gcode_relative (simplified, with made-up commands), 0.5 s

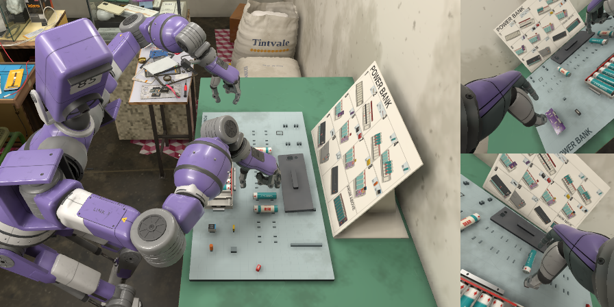R 580 -65 65, -1 0 -100, 100 0 -1, 51, tips 15 2 124, 14 92 126, 6 43 74, -10 40 66. L 486 252 111, 0 0 -100, -98 17 0, 23, tips 15 -20 125, 15 -73 126, 6 -44 74, -10 -40 67. Base. Camera 509 -857 911, -1 73 -68, 100 0 -1

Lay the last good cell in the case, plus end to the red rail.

T1 G91 G1 X10.1 Y-1.3 Z-14.3 A0.0 B0.0 C0.0 S50.4
T2 G91 G1 X0.0 Y0.0 Z0.0 A0.0 B0.0 C0.0 S23.3
